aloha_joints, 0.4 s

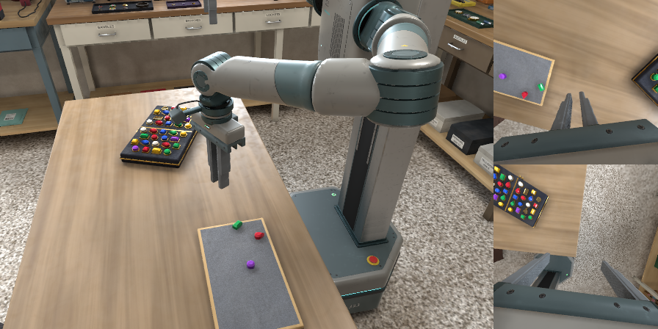R joints 121 52 -94 122 -63 97 -108, 459 -248 259, 0 0 -100, 0 -100 0, 128. L joints 110 63 -114 114 -85 80 77, 533 379 67, 0 -1 -100, 47 -88 1, 19. Torso joints 663. Base. Camera 615 1064 629, -17 -78 -60, -98 21 0
[1.913, 1.099, -1.993, 1.984, -1.475, 1.396, 1.336, 0.15, 2.106, 0.901, -1.642, 2.133, -1.104, 1.686, -1.894, 1.00, 0.663, 0.000, 0.000, 0.000]

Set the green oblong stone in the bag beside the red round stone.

[1.931, 1.277, -2.042, 1.918, -1.521, 1.416, 1.315, 0.15, 2.105, 0.900, -1.643, 2.131, -1.105, 1.687, -1.895, 1.00, 0.663, 0.000, 0.000, 0.000]
